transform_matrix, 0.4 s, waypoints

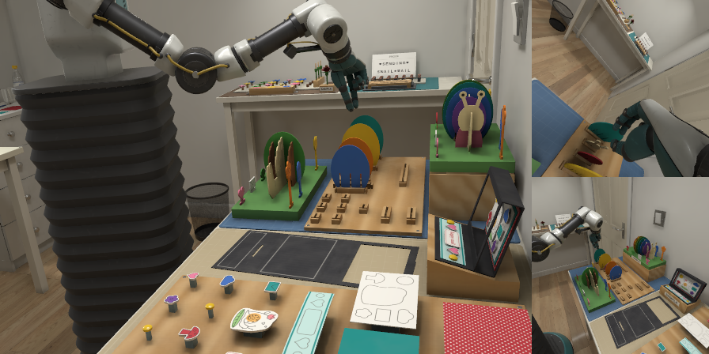R 622 -92 149, 22 -7 -97, 28 96 0, 13, tips 15 32 125, 24 61 126, 6 61 125, -10 40 66, -21 39 60. Base. Camera 445 -1313 383, -4 95 -31, 100 1 -9
matrix: -0.934 0.281 0.219 0.622 0.273 0.960 -0.068 -0.092 -0.230 -0.004 -0.973 0.149; gripper: 0.013; thumb: 0.015 0.032 0.125; index: 0.024 0.061 0.126; middle: 0.006 0.061 0.125; ring: -0.010 0.040 0.066; little: -0.021 0.039 0.060
base: 0.000 0.000 0.000

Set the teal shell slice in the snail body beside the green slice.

matrix: -0.930 0.283 0.233 0.655 0.274 0.959 -0.071 -0.067 -0.244 -0.002 -0.970 0.137; thumb: 0.015 0.033 0.125; index: 0.024 0.060 0.126; middle: 0.006 0.062 0.125; little: -0.021 0.039 0.059
